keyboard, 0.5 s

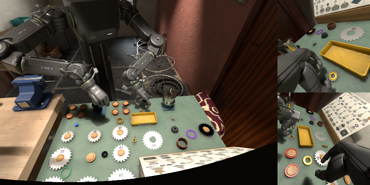R -173 473 449, 8 99 10, 78 -1 -62, 10, tips 13 23 105, 13 55 105, 5 37 62, -9 34 55, -18 33 50. L 17 570 514, -9 97 -24, -93 0 36, 24, tips 13 -14 91, 13 -64 92, 5 -37 62, -9 -34 55, -18 -33 50. Base. Camera 1404, 0 66 75, 100 0 0

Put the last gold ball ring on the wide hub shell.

L> a2 f30 s8 q4
